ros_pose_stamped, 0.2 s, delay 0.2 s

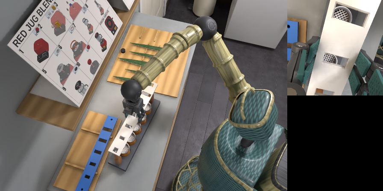R 539 157 1058, -2 -3 -100, -98 -19 2, 57. Base. Camera 145 605 2223, 31 -41 -86, -80 -60 0
pose: {position: {x: 0.5393, y: 0.1574, z: 1.0578}, orientation: {x: 0.773, y: -0.635, z: 0.002, w: 0.016}}
gripper: {position: 0.0573}
base: {forward: 0.0000, left: 0.0000, turn_left: 0.000}

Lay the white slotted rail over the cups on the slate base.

pose: {position: {x: 0.5400, y: 0.1589, z: 1.0429}, orientation: {x: 0.773, y: -0.635, z: -0.003, w: 0.014}}
gripper: {position: 0.0490}
base: {forward: 0.0001, left: 0.0000, turn_left: 0.000}
